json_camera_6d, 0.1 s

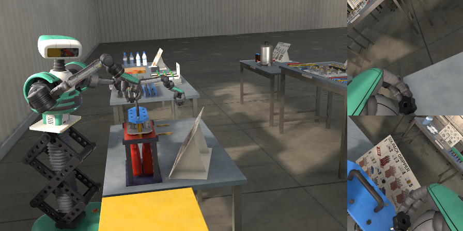R -195 -80 1659, 6 96 28, 91 -16 39, 24, tips 15 26 124, 23 65 124, 6 65 124, -10 43 56, -22 42 51. L 46 -92 2605, 6 96 29, -92 16 -36, 24, tips 15 -26 124, 24 -65 126, 5 -65 126, -10 -42 56, -22 -41 51. Base. Camera 799, -5 -96 -28
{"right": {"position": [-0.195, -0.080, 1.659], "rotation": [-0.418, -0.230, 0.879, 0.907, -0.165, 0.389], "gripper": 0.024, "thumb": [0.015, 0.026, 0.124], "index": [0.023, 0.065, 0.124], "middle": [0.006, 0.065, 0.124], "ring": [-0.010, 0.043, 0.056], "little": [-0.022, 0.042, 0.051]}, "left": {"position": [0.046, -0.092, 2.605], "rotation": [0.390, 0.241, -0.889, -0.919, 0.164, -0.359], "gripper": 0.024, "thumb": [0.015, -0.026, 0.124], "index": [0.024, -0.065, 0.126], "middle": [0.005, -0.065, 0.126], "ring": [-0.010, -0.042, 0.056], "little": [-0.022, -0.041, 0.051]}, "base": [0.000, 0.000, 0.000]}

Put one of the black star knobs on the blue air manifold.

{"right": {"position": [-0.173, -0.038, 1.656], "rotation": [-0.465, -0.221, 0.857, 0.883, -0.176, 0.434], "gripper": 0.009, "thumb": [0.015, 0.048, 0.118], "index": [0.022, 0.057, 0.122], "middle": [0.005, 0.053, 0.119], "ring": [-0.010, 0.043, 0.056], "little": [-0.021, 0.041, 0.051]}, "left": {"position": [0.046, -0.092, 2.605], "rotation": [0.390, 0.241, -0.889, -0.919, 0.164, -0.359], "gripper": 0.009, "thumb": [0.017, -0.046, 0.118], "index": [0.022, -0.054, 0.123], "middle": [0.005, -0.054, 0.121], "ring": [-0.010, -0.042, 0.056], "little": [-0.021, -0.041, 0.052]}, "base": [0.000, 0.000, 0.000]}
